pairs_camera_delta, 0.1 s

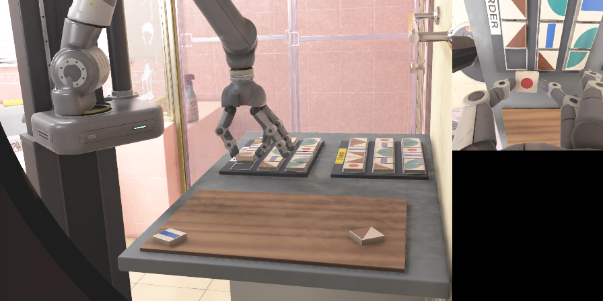R 54 -5 1523, 8 97 25, 94 1 -33, 43, tips 0 -35 176, 30 106 171, 0 31 178, -30 105 171. Base. Camera 472, -6 -96 -26

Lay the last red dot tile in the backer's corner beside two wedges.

position x=-11 y=+2 z=+37 rotation rx=+0.6 ry=-1.5 rz=-0.2 grip=-15 thumb thumb_x=+0 thumb_y=+5 thumb_z=-1 index index_x=+0 index_y=+0 index_z=+0 middle middle_x=+0 middle_y=-7 middle_z=-2 ring ring_x=+0 ring_y=+1 ring_z=+0 | base forward=+0 left=+0 turn_left=+0.0
